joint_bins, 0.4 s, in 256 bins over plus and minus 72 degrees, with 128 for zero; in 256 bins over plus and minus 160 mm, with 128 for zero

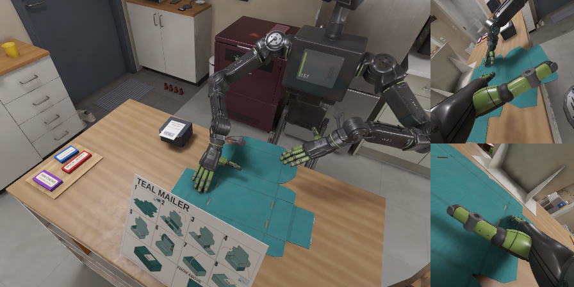R joints 47 40 -58 82 37 -55 37, 594 -237 834, 2 1 -100, 100 8 2, 96, tips 123 19 41, 27 145 96, 4 157 97, -18 146 96, -39 125 83. L joints 58 47 -62 115 74 -65 -2, 427 95 962, -1 0 -100, -45 89 0, 96, tips 123 -19 41, 27 -144 97, 4 -153 102, -17 -145 97, -39 -125 83. Torso joints 458. Base. Camera 1169 68 1702, -62 -32 -71, -48 87 3

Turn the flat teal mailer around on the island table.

128 128 128 128 128 128 128 255 128 128 128 128 129 125 128 122 135 129 128 127 128 128 128 111 125 120 118 120 144 110 255 128 128 128 128 128 128 128 128 128 128 128 128 128 128 128 128 128 128 128
